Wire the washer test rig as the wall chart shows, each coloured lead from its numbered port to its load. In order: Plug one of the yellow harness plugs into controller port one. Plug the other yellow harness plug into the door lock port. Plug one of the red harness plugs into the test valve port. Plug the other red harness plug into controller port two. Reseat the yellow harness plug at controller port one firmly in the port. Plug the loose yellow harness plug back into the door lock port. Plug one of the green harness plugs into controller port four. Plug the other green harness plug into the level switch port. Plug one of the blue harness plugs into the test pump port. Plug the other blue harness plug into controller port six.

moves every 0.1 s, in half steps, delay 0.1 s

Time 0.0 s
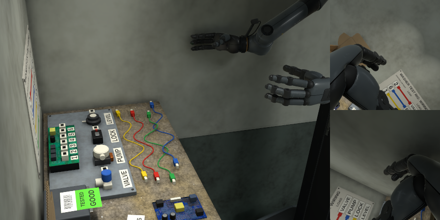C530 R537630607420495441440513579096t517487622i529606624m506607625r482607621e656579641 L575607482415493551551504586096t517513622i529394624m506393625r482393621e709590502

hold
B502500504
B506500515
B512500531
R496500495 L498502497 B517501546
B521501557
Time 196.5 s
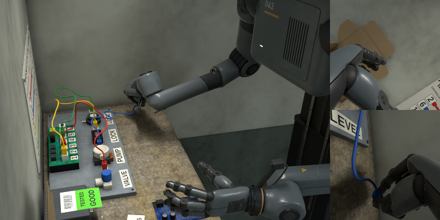C530 R478682591524583551417490555000t523534624i525558624m506544567r487540560e572636581 L517645428421492561561504579096t517513622i529394623m506393625r482393621e653629432

R474468474467482503500
R474470477468484505500
R474472477467484506500
R474472477467482506500
R474470477468482505500
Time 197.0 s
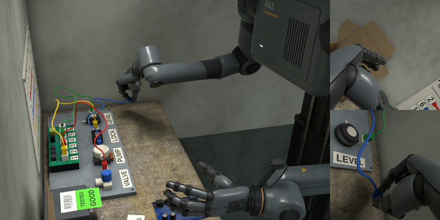C530 R470674583514596526409503541000t523534624i525558624m506544567r487540560e573635582 L517645428421492561561504579096t517513622i529394623m506393625r482393621e653629432

R474470477468482505500
R474472477468482505500
R474472477468484505500
R471472477468484505500
R471474477468482505500e480494511
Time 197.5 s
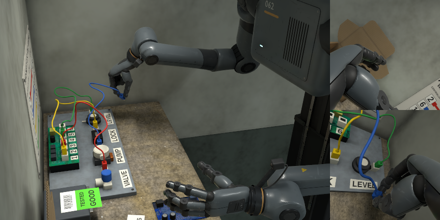C530 R463666575508600497403509523000t523534624i525558624m506544567r487540560e569635583 L517645428421492561561504579096t517513622i529394623m506393625r482393621e653629432

R470474475467482506500e477494510
R466476473467484506500
R464478470468484505500
R459478468468482505500
R451482465468482505500
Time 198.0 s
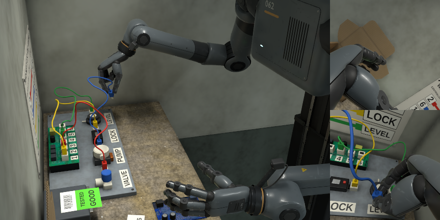C530 R453659566507595468400508503000t523534624i525558624m506544567r487540560e560634584 L517645428421493561561504579096t517513622i529394623m506393625r482393621e653629432

R446484461468484505500
R438490457468484505500
R431496452470484504500
R429498452474486503500
R430504454478488505500
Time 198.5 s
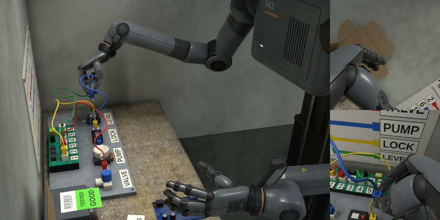C530 R437656553512581443401503485000t523534624i525558624m506544567r487540560e541632580 L517645428421493561561504579096t517513622i529394623m506393625r482393621e653629432

R436516464485492504500
R446528477491496502500
R456534486
R464540493
R470542501
